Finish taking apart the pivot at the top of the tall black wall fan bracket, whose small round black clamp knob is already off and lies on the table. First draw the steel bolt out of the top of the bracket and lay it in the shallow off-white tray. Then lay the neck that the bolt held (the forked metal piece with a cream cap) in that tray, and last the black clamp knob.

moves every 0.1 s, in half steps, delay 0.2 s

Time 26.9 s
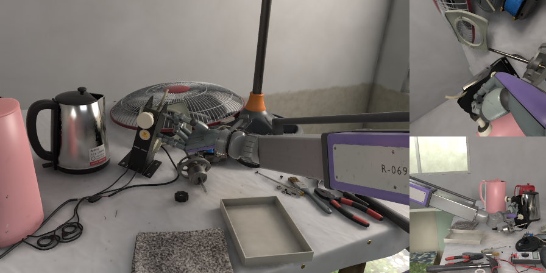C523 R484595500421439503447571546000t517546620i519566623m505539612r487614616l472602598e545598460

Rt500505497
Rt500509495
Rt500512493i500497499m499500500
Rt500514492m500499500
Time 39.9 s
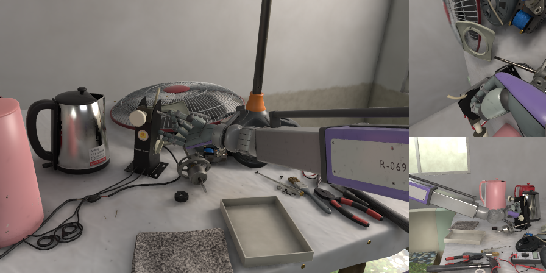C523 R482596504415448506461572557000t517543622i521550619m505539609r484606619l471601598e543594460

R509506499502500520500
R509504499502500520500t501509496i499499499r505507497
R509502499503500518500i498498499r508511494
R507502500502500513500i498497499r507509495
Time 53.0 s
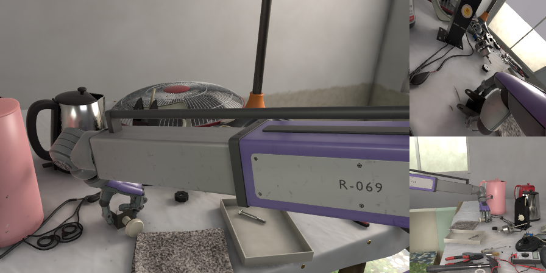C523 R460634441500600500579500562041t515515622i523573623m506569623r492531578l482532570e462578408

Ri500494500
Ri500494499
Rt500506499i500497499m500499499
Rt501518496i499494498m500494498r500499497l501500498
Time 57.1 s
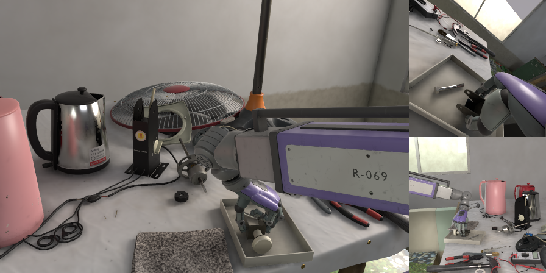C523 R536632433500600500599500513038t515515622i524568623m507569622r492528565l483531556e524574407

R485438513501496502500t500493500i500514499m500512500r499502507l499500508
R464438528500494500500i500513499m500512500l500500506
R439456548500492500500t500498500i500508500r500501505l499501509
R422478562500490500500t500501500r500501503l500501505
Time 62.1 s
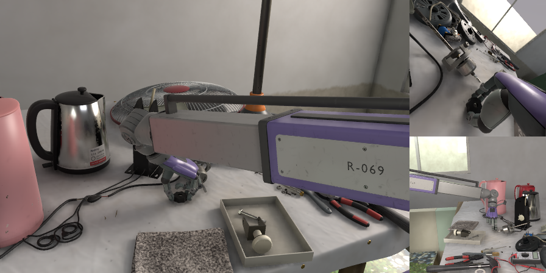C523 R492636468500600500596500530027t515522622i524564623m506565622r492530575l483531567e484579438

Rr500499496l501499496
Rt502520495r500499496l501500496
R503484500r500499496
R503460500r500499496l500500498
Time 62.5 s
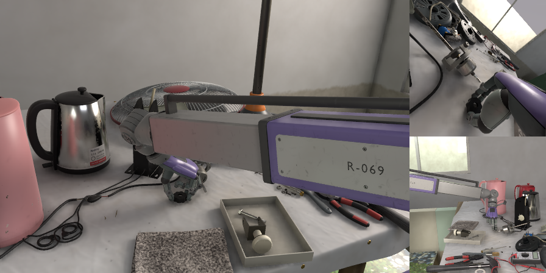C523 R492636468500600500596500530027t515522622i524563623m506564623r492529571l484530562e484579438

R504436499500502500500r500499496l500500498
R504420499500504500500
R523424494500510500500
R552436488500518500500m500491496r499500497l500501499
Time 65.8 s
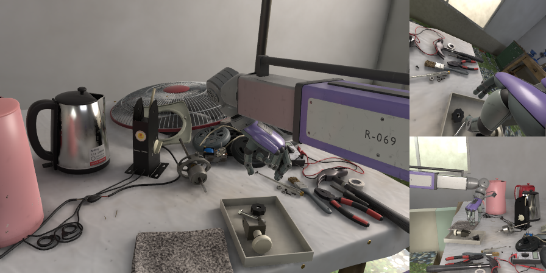C523 R542606457500600500598500478054t515510622i524580623m507580623r492529571l482531563e527551438

R501486502l500501503
Rt500502500r500501504l500501506
Rr500500502
R502500499
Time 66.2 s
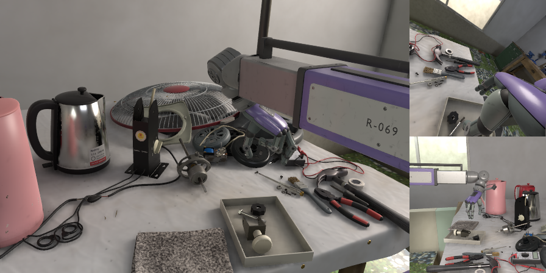C523 R542600457500600500598500478066t515506622i524588623m507587623r491531576l482532566e527548438

hold
R502500499
R502502499
hold
hold
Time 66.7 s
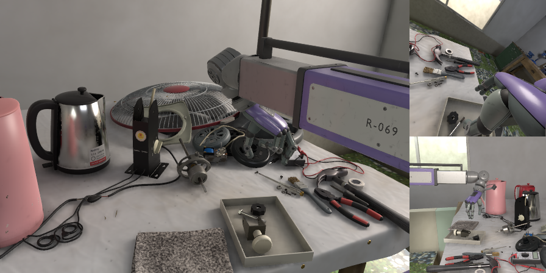C523 R542600457500600500598500478065t515508622i524588623m507587623r491531578l482532570e527548438

hold
hold
hold
hold
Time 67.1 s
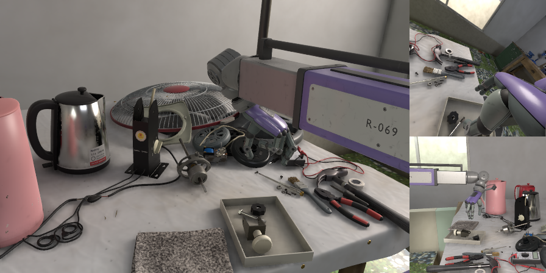C523 R542600457500600500598500478065t515508622i524588623m507587623r491531578l482532570e527548438

hold
hold
hold
hold
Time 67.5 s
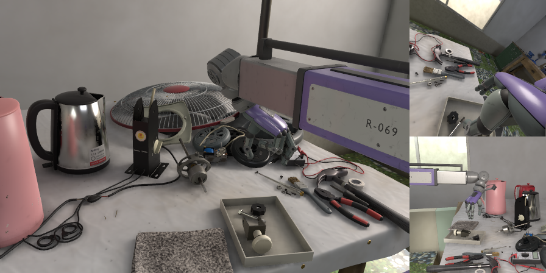C523 R542600457500600500598500478065t515508622i524588623m507587623r491531578l482532570e527548438

done
